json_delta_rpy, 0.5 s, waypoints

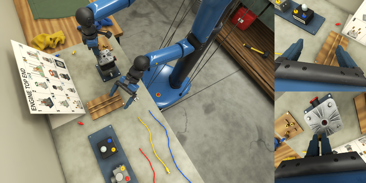R 560 166 175, 0 0 -100, -8 100 0, 12. L 448 445 127, 54 55 -64, 71 -70 0, 94. Base. Camera 398 713 853, -6 -39 -92, -100 8 3

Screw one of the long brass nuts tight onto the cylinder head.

{"right": {"position": {"x": 2.2, "y": -0.6, "z": -0.5}, "rotation": {"roll": -0.1, "pitch": 0.1, "yaw": -66.2}, "grip": 0.08}, "left": {"position": {"x": 0.8, "y": 0.1, "z": -0.5}}, "base": {"forward": 0.1, "left": -0.1, "turn_left": 0.0}}
